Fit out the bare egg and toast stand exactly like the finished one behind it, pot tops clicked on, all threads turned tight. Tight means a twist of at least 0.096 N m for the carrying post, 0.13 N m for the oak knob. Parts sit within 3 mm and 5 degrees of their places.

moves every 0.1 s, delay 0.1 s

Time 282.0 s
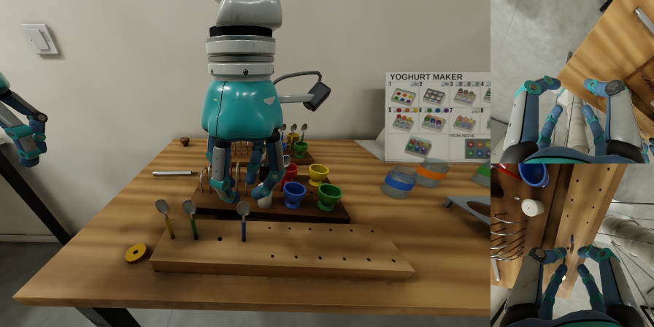C529 R500535295500600500449500414027t500480623i520500623m500520623r480500623e568461297 L421526300502600501516499599049t500531623i531500623m500469623r468500623e368441259 E500530

hold
R501504499500499500500
R501511499
R501518500
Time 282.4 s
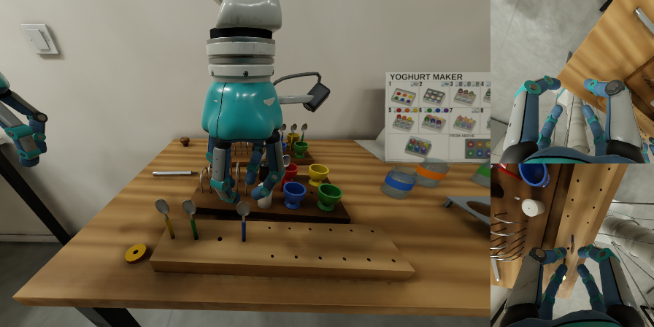C529 R500535295500600500449500414027t500480623i520500623m500520623r480500623e568462297 L421526300502600501516499599049t500531623i531500623m500469623r468500623e368441259 E500530

R500523500
R500525499
R500524499
R500520499
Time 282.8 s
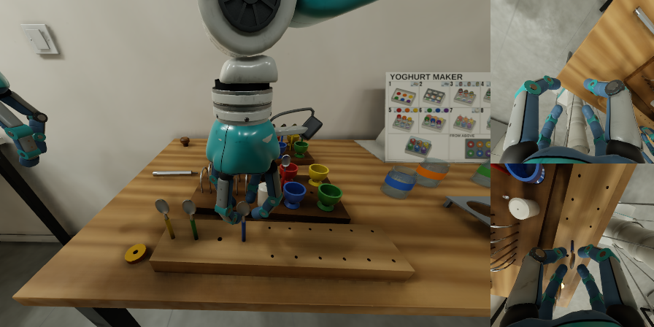C529 R500545295500600500450500413027t500480623i520500623m500520623r480500623e567468297 L421526300502600501516499599049t500531623i531500623m500469623r468500623e368441259 E500530

R500514499
R500506499
R500501500
hold
